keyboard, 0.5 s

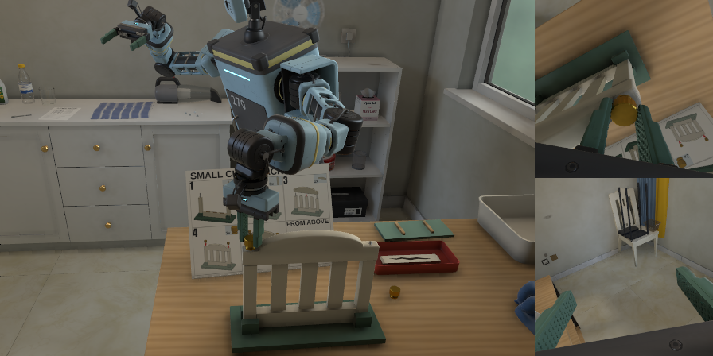R -496 273 1588, -40 29 -87, -92 -9 39, 110. L -22 547 834, 1 100 0, -83 1 56, 27. Base. Camera 812, 1 43 90, 100 -3 0

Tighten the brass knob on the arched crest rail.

L> e1 z15
